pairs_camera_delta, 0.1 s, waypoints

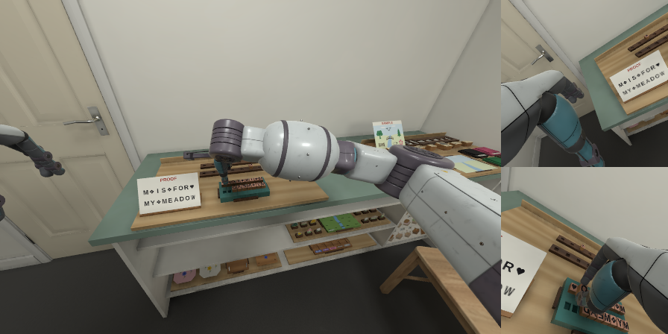R -94 35 624, -3 76 65, -11 -65 75, 6, tips 21 39 153, 24 74 155, 9 56 79. L -444 41 332, 0 85 52, 27 50 -82, 119, tips 22 14 152, 30 -130 154, 6 -130 154. Base. Head -16 31. Camera 1253, 0 -85 -52

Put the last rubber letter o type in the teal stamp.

R: position x=+9 y=+12 z=-8 rotation rx=-0.3 ry=+0.2 rz=-0.2 grip=-6 thumb thumb_x=+1 thumb_y=+8 thumb_z=-2 index index_x=+1 index_y=-9 index_z=-2 middle middle_x=+0 middle_y=+0 middle_z=+0 | L: position x=+0 y=+0 z=+0 rotation rx=+0.0 ry=-0.1 rz=+0.1 | base forward=+0 left=+0 turn_left=+0.0 | head pan=+0.1 tilt=+0.0
